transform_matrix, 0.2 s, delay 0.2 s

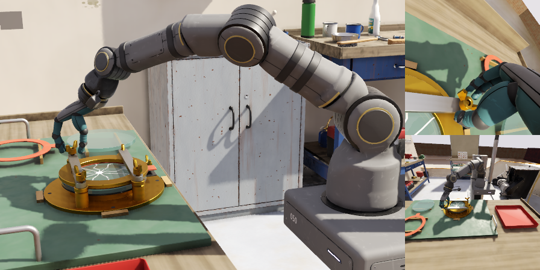R 565 -355 90, 0 0 -100, 82 -57 0, 30, tips 13 18 104, 18 61 106, 3 61 105. Base. Camera 636 885 476, -27 -92 -29, -96 29 -1
matrix: 0.574 0.819 0.001 0.565 0.819 -0.574 0.000 -0.355 0.001 0.001 -1.000 0.090; gripper: 0.030; thumb: 0.013 0.018 0.104; index: 0.018 0.061 0.106; middle: 0.003 0.061 0.105
base: 0.000 0.000 0.000

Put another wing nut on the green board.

matrix: 0.572 0.820 0.001 0.566 0.820 -0.572 0.000 -0.355 0.001 0.001 -1.000 0.090; gripper: 0.019; thumb: 0.013 0.023 0.104; index: 0.018 0.054 0.105; middle: 0.003 0.054 0.105
